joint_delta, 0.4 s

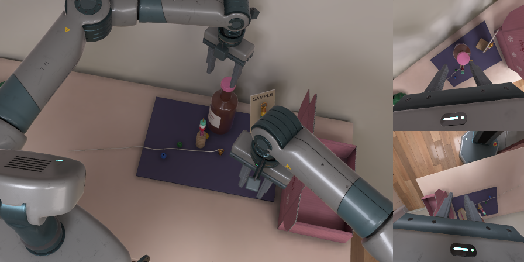R joints 118 52 -91 131 -63 95 -100, 417 -237 416, 0 0 -100, 0 100 0, 36. L joints 100 9 -101 65 103 -86 53, 717 14 288, -1 0 -100, -3 -100 0, 68. Torso joints 762. Base. Camera -25 -303 1411, 43 22 -88, 55 -83 7

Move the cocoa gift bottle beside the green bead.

R500500500500501500501500 L489464500442494499499500 B500500500
